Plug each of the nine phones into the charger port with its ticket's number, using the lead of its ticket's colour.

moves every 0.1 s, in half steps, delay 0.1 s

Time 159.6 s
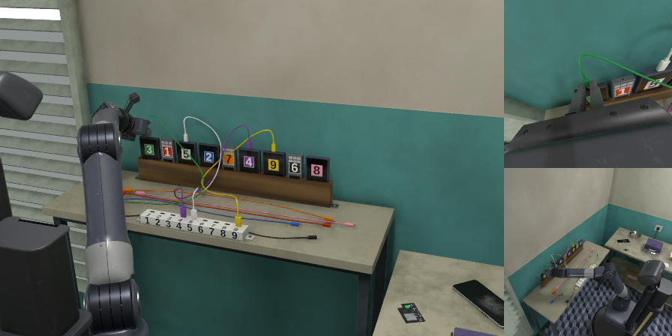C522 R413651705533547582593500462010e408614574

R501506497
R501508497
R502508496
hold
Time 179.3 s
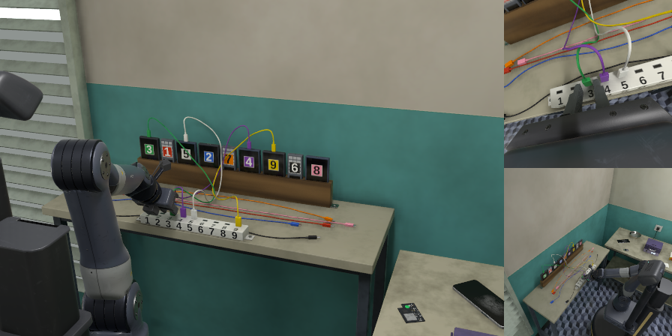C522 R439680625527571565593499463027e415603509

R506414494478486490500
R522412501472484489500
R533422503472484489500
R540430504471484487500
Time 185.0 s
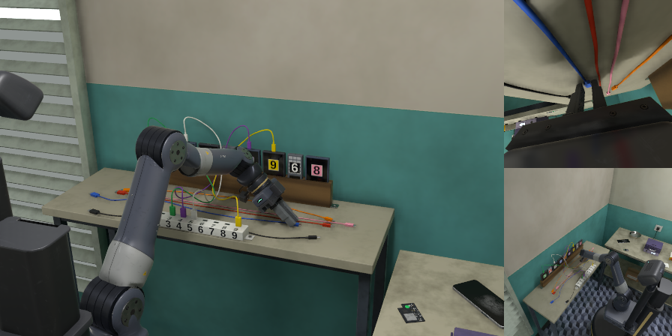C522 R526692619566570475536499593011e445616570

hold
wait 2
R501488497
R501470497
R499442498
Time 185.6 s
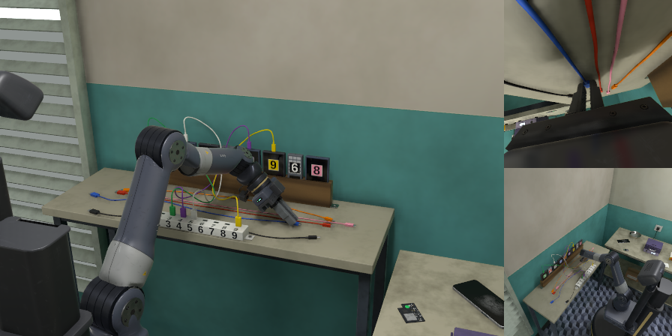C522 R526691619566571475536500593010e445616570

R499420498503502501500
R497404499508506502500
R496398500514510503500
R490402506520514506500
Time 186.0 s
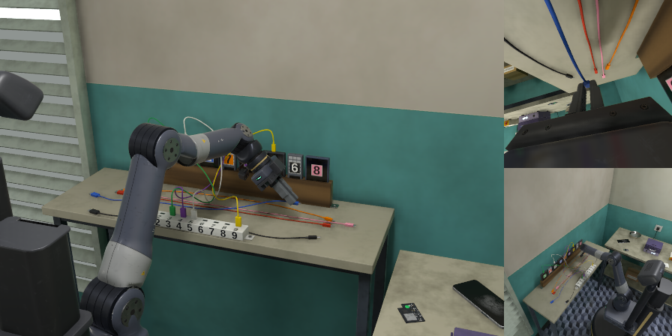C522 R525670619564573476539495592010e441612564

R484408512527516507500
R482426516529518508500
R478436521529518508500
R473446526529516508500
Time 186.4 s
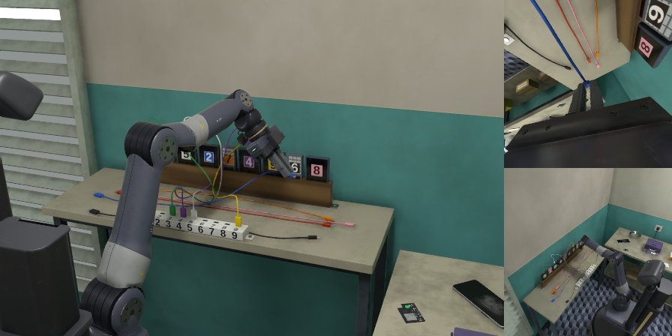C522 R521653623557581485552479583010e441611562

R471450529530518507500
R470458532531518509500
R468462536531516509500
R465462538531516509500
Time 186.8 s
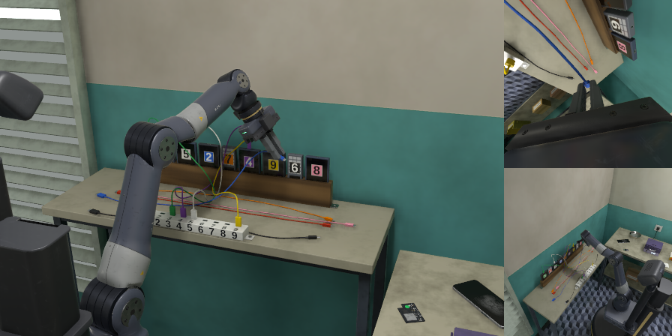C522 R514643631550586498563465569010e440611563

R463464539530518510500
R461468540530518510500
R462470542528518511500
R461472543528516511500
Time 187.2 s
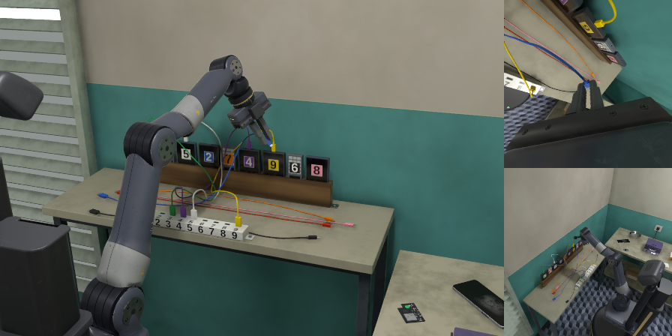C522 R506636640544589511575457551010e439612565

R457474545528516511500
R455474546529518513500
R455478549529518513500
R457480548527516514500
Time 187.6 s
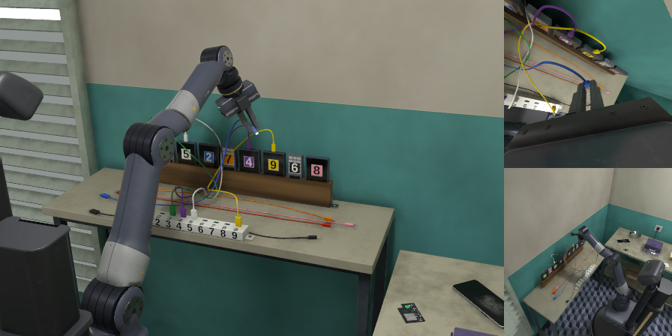C522 R498631649539589523583455533010e439613567

R454482547528516516500
R452488548528518516500
R450490549527516517500
R450496549528516518500
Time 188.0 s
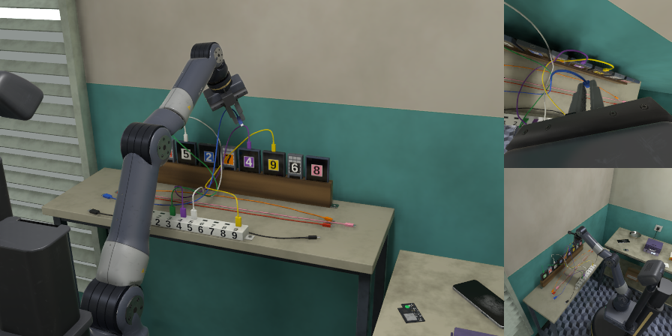C522 R486628661532587538592461510010e436614570

R452502548528516518500
R451506546526516519500
R452512544526516519500
R452520541525516518500
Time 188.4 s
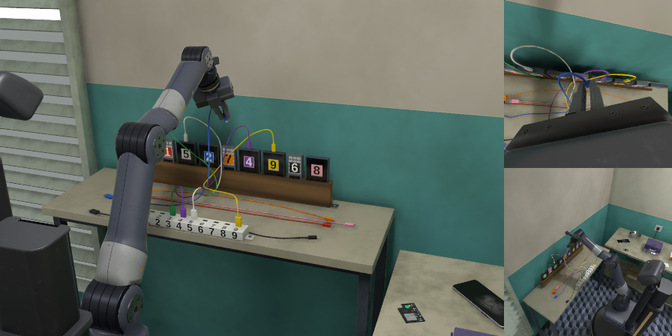C522 R476629671526583550596473494010e433613569

R453530538525518518500
R457544538523520519500
R462550533523520519500
R470558528521520515500
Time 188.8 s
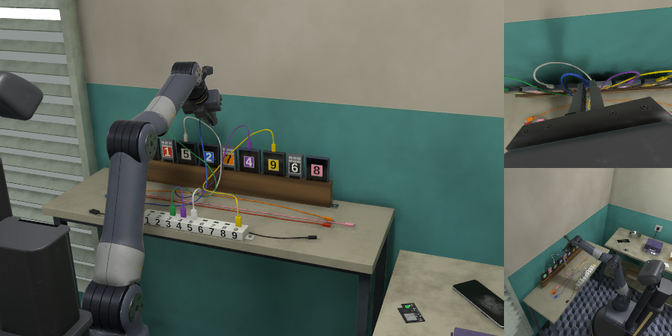C522 R466639681523575562596491474010e428610565

R479558520516520511500
R489546516511516507500
R497528511508510502500
R503512505
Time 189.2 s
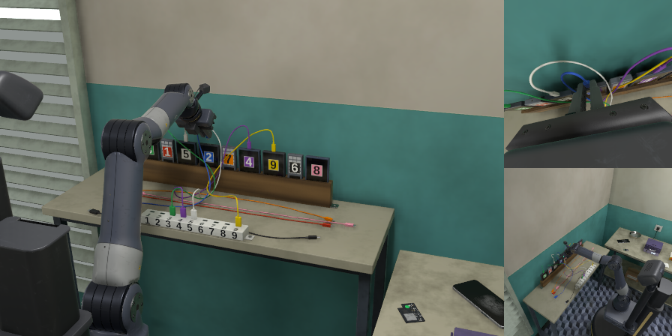C522 R463649685527570566593499463010e426609565

hold
hold
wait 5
R502504496501502502500
R501508495
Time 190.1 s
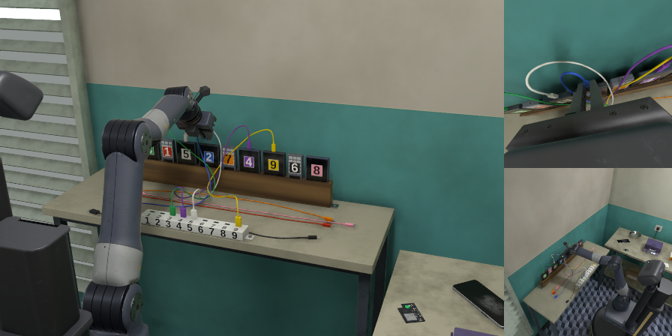C522 R463649686527570566593500462010e427610565

R501510497
R501508497
R501508497
R501506497
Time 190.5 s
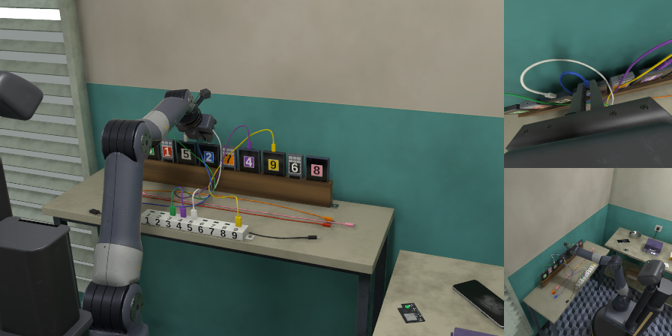C522 R463651685527570566592500462010e426609565

hold
hold
R500516500496500500500
R501526502494500501500
R501534502492500502500
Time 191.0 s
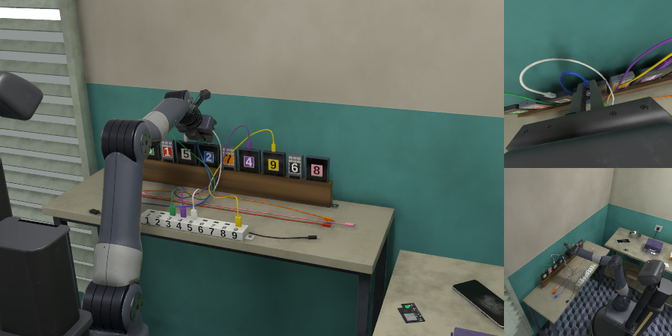C522 R463652685528570566592500462010e427610565

R503536501492500502500
R502546503
R502554503489500505500
R502556503
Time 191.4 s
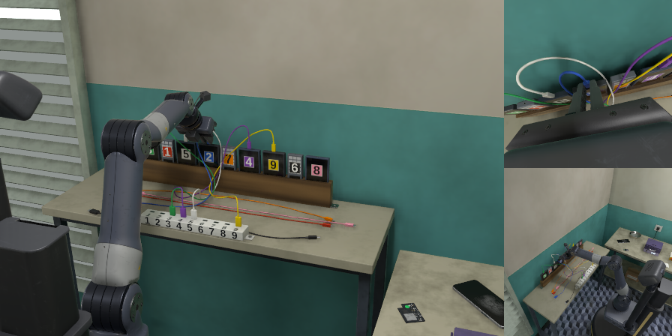C522 R463653686528569567592500462011e427610565

R502550503
R502530499490500504500
R501510497494500501500
R501500497
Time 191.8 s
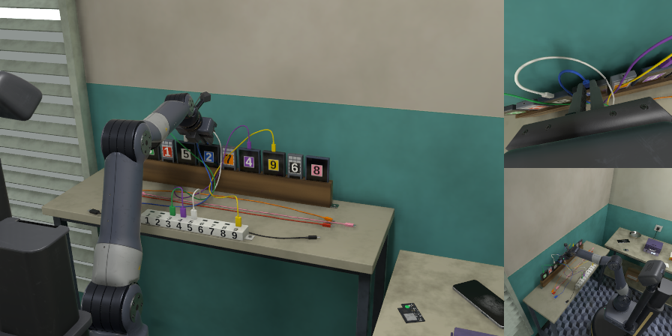C522 R463653686527569567592500462010e427610565

R501492497498500501500
hold
R501492497
hold
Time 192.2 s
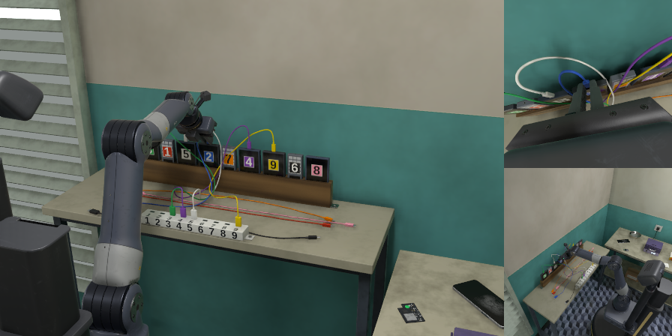C522 R463653685527570566592500462010e427610565

hold
R501498497
R501500497500500500510
hold
hold
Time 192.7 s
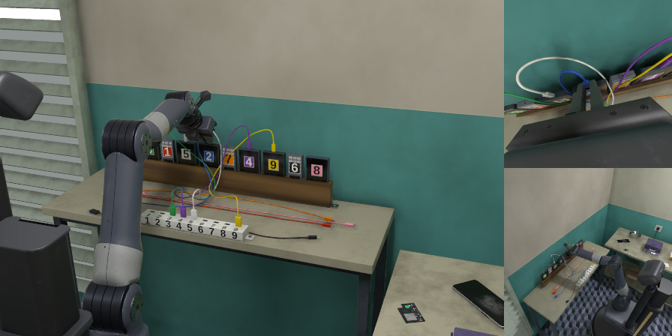C522 R463653685527570566592500462011e427609565

hold
R501498497
R498488492
R495474484500502500526
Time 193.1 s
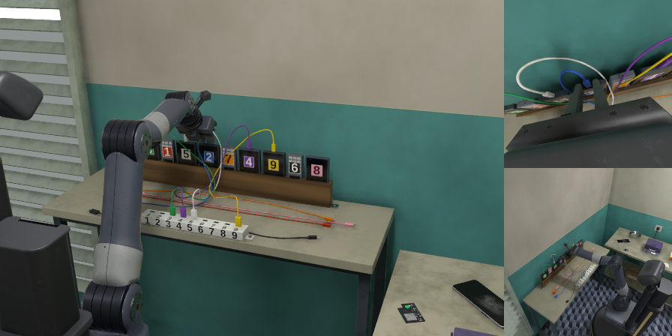C522 R463652685527570566592500462020e426609564

R495458484497510507500
R497446488494518513500
R496438493496520521500
R491432496500520526500
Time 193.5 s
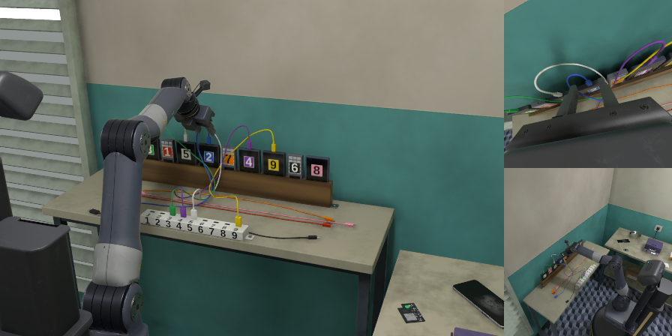C522 R462641682527574561587508452046e426610565

R481436500502520529500
R469442500503518531500
R460454496503516531500
R454464493500518531500
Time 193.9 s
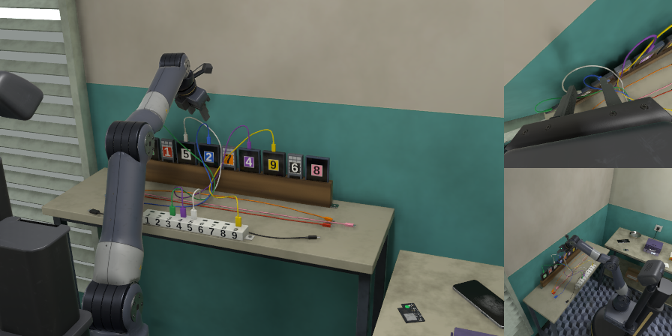C522 R456628682518579559576527441046e427613571

R447474490500518531500
R444482490500518531500
R442488486497518530500
R440498485497518530500
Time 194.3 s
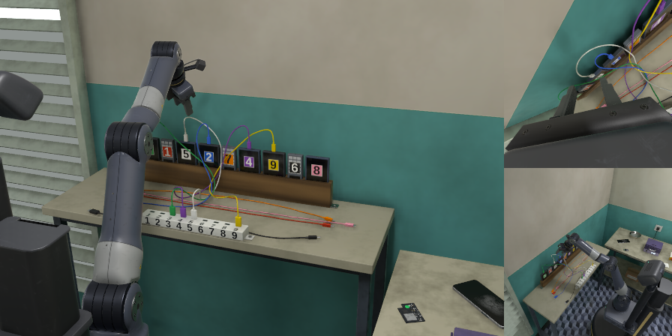C522 R444624680507582556558542431046e425613573

R440502485497520530500
R438506484494520529500
R440512485493520527500
R440516485493520527500
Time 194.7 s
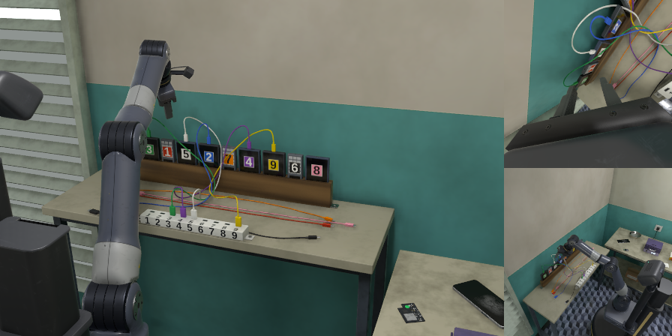C522 R430626677497585553537550422046e422612570

R440520483492520529500
R443524483491520527500
R443528483491520527500
R446530484491520527500
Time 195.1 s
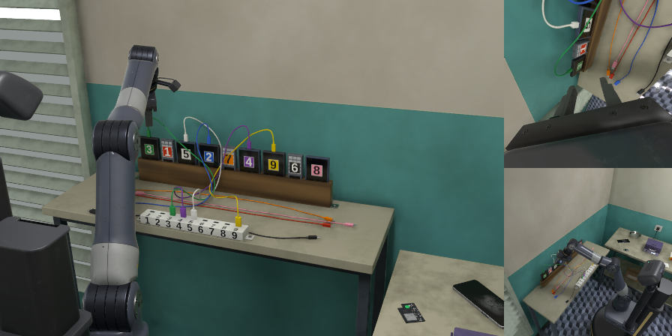C522 R417632674487587548513550414046e419610567

R448534485489520528500
R451538485488520526500
R454540486488520526500
R457542487488520526500
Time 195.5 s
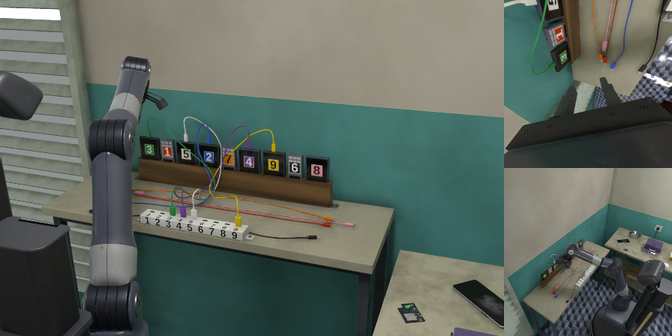C522 R406640672477587544490542410046e418609564

R458546488488520526500
R460550489487518529500
R465552489487518529500
R470556490488518526500
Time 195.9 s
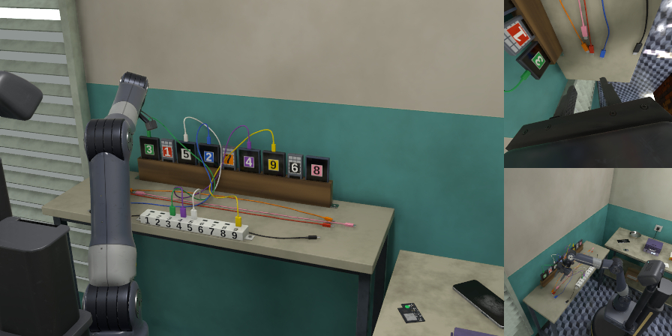C522 R397651670465585539469529410046e417608562

R471558492488518526500
R477562493487518529500
R484566496490518530500
R486570499492518529500
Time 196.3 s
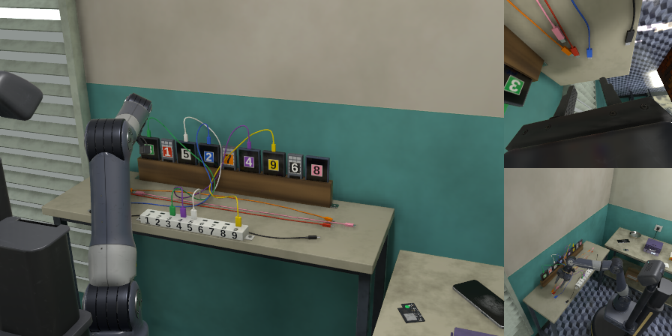C522 R391666669452579538452512413046e418608563

R489566502494516525500
R495560503495516522500
R499544503499514517500
R498524501501510509500
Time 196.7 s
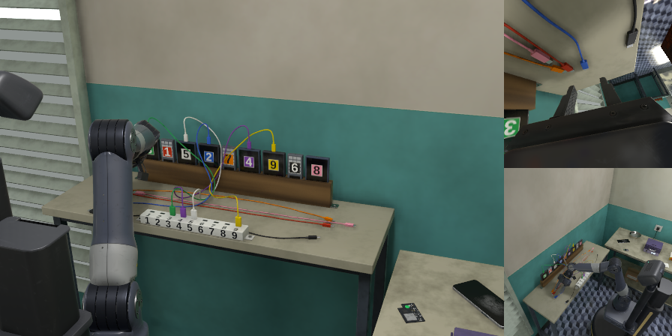C522 R389679670444572541441500419046e419609566

R500510500
hold
R501500497
hold
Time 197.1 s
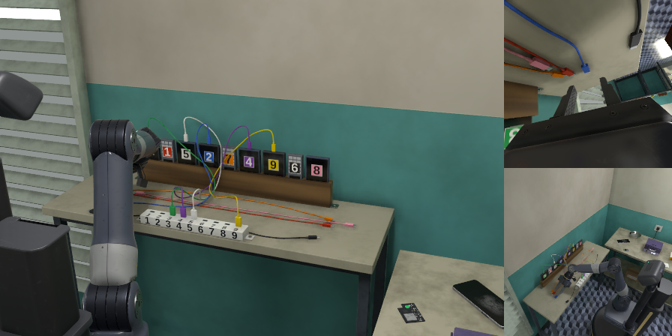C522 R389680670444571542439499421046e419609566

R499500498501500502474
R495506503
R489518509
R481530514502500499500
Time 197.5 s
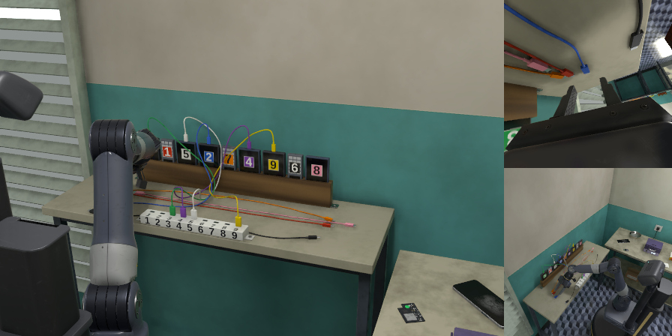C522 R388682671444571543439499421046e418610568

R477538516502502499500
R481536511
R491526505
R498518501
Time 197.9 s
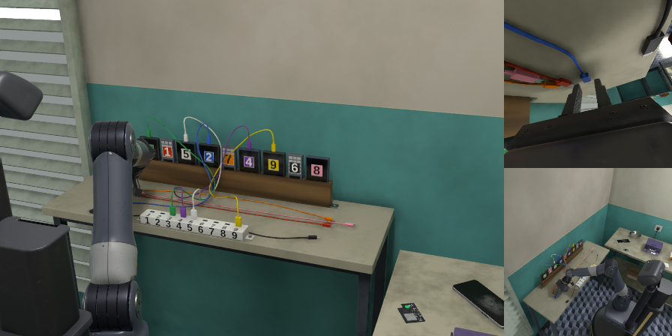C522 R384690674444571543438500421020e417613572

R502514499
R501508497
hold
hold
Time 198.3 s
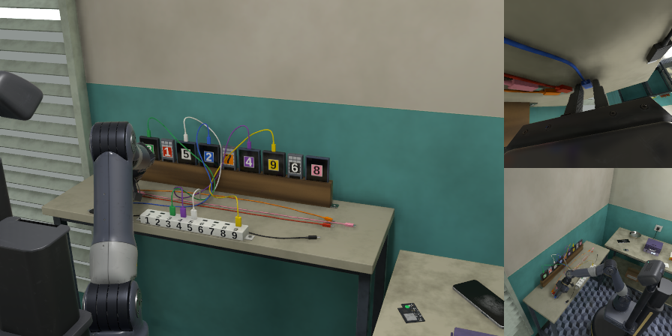C522 R384692674444571544438500421021e417613573

R502498499500500500479
hold
hold
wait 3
R501486497
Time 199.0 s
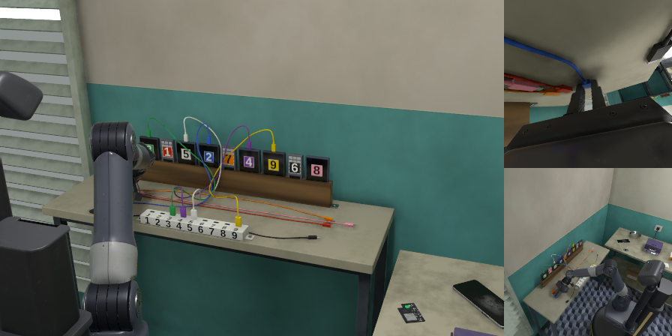C522 R384692674444571544438500421015e417613573

R501470497
R499444498502498499500
R500420500503496498500
R504408495505490492500
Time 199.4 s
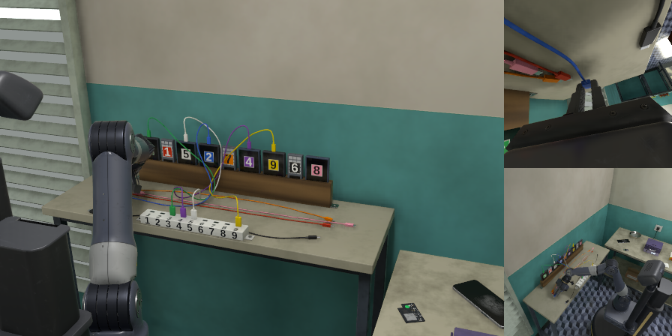C522 R384684674444571544439501421015e417612571

R506408491508484486500
R512426485511480479500
R516446481510480475500
R521460478509480473500
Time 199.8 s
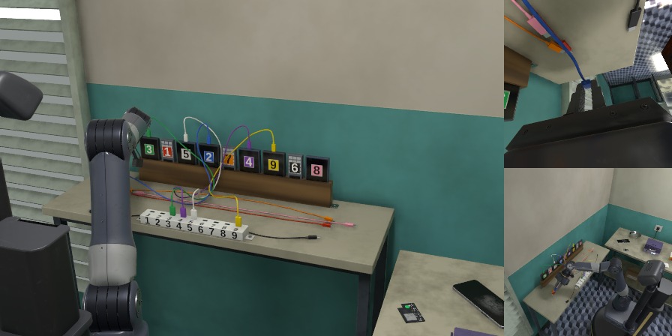C522 R386665671450576541452515414015e417608564

R525466475511480472500
R527472474512480474500
R530474472511480472500
R534476472509482473500
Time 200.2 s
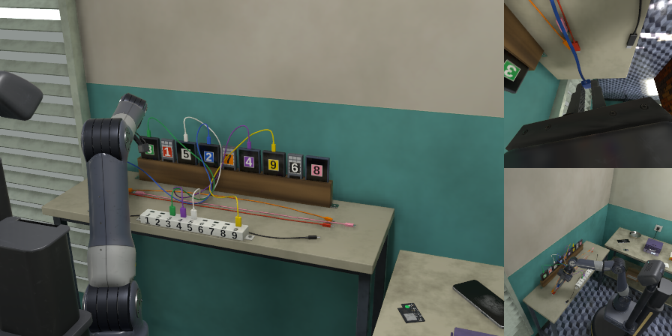C522 R392659666460582541470531410015e417606558

R535476469509482473500
R537476468511482472500
R537478468510480470500
R537478468508480471500
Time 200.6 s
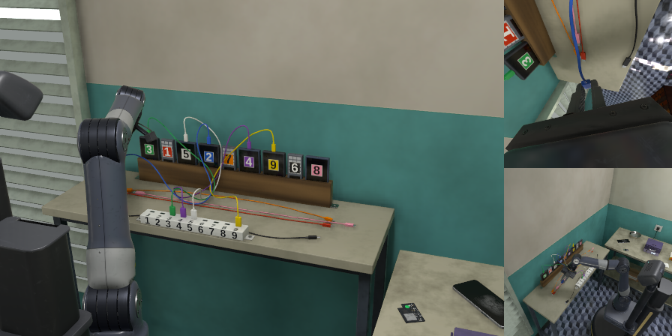C522 R400654659472586543491542410015e417604550

R537478468508482471500
R537480465507482473500
R537482465507480473500
R538484467507480473500
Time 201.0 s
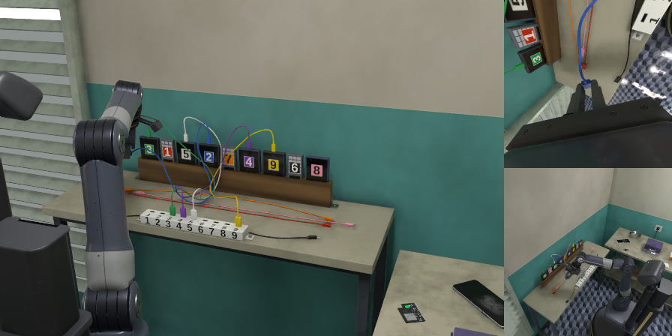C522 R408649652484588545514547413015e417602542

R538486467507480473500
R537490465506480471500
R537494465506482471500
R536496466506480471500
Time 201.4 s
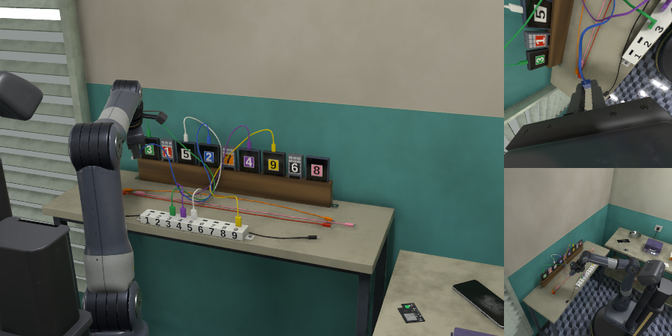C522 R416647645496588547537545419015e417601533

R534500467503480470500
R534506467503482470500
R533512470503482470500
R531518470501480471500
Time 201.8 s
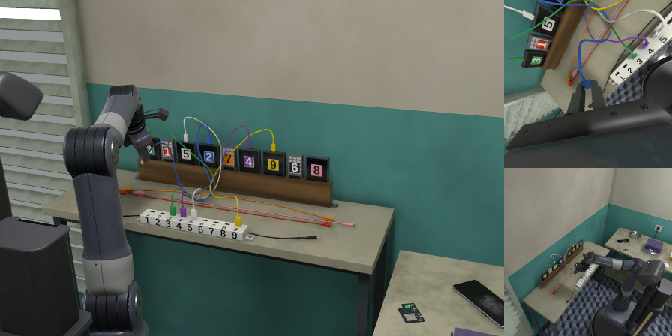C522 R423649638509586550558537427015e417601525

R527524472501480471500
R524532474501482471500
R522540475501482471500
R520548479501480471500
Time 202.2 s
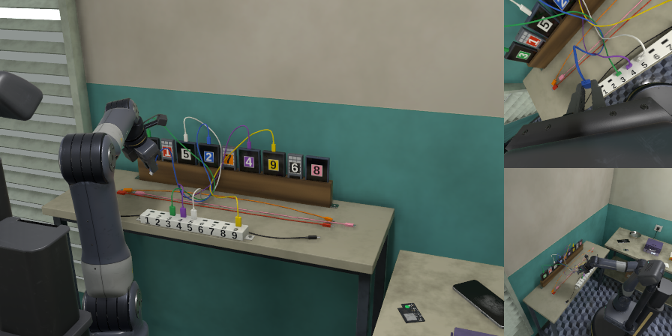C522 R428655633519583552573524436015e417601519

R516556481502480473500
R512568485504478472500
R510574489505478474500
R507570496505478478500
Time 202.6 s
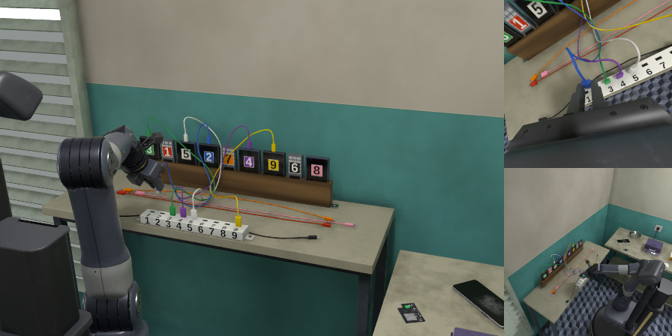C522 R431670630528576559587506451015e418602514

R503560501507480484500
R502542503507484489500
R502522503506490494500
R501508502
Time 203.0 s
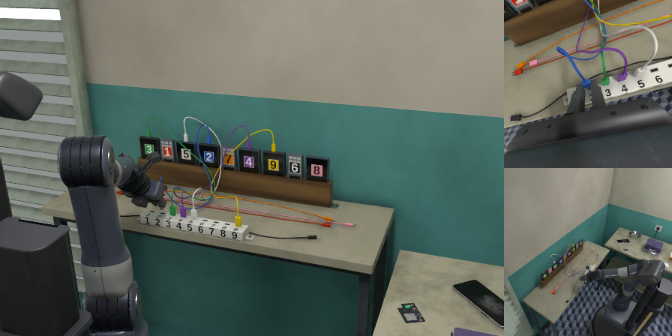C522 R432680630527570566592500462015e417602516

R500502500500498500500
hold
hold
hold
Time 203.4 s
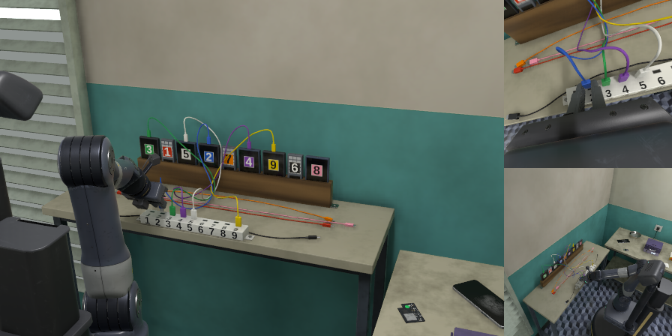C522 R431680630527570566593500463015e417602516

hold
R503500501
hold
R501500502
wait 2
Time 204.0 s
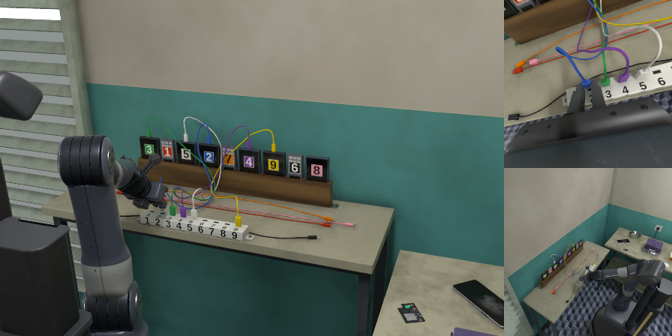C522 R432680631527570566593500462015e417602516

hold
R501506497
R500512496
R501512497
R502510499
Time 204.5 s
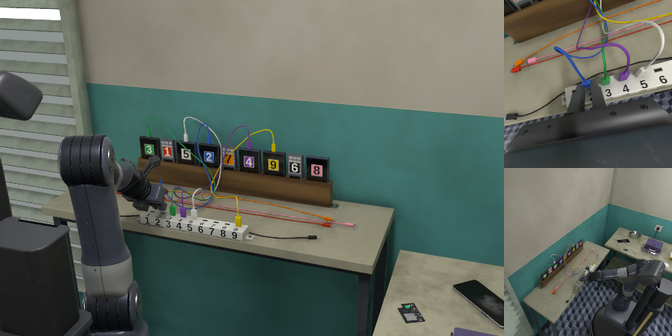C522 R431682630527570566593500463015e417602517

R502510499500502500500
R499508498
R499508498498500501500
hold
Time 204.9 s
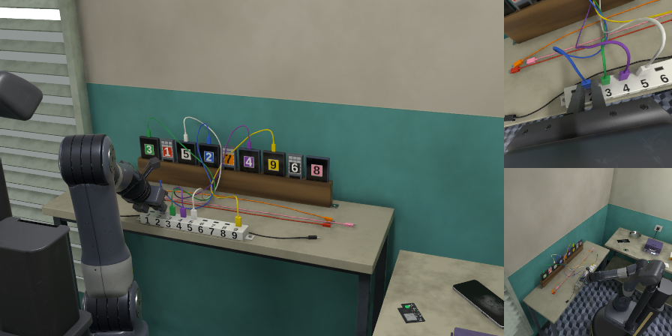C522 R432683630528569567592500462015e417601517

hold
R502510499497492502500
R502512499494488501500
R500512500494506501500
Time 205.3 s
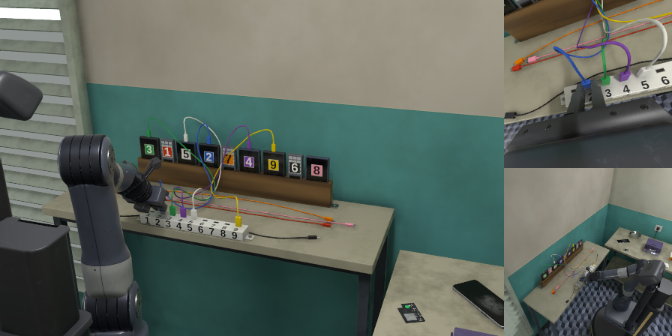C522 R432683630524569568594500466015e417602517

R500514500496522500500
R500516500494510501500
R501524502490494504500
R501532502488492503500
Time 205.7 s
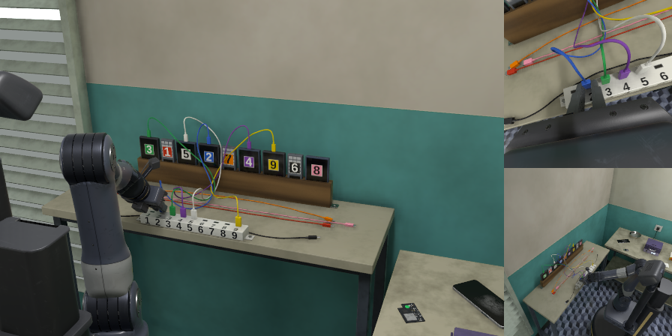C522 R432684630528571564592499461015e417601519

R501538502488496503500
R502532499494500501500
R502532499500500500500
R501532497504500500500
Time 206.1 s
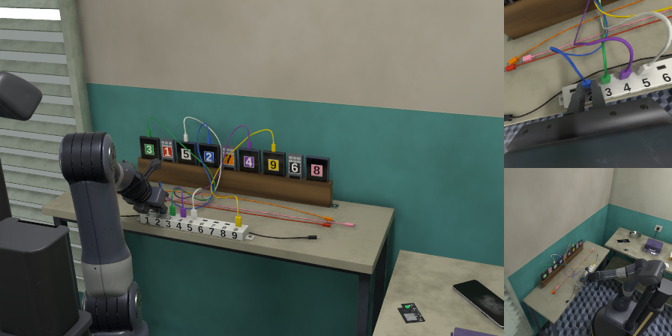C522 R432685630528570566592500462015e417601519

R501530497503500501500
R501518497495500503500
R502506499489500505500
R500500500
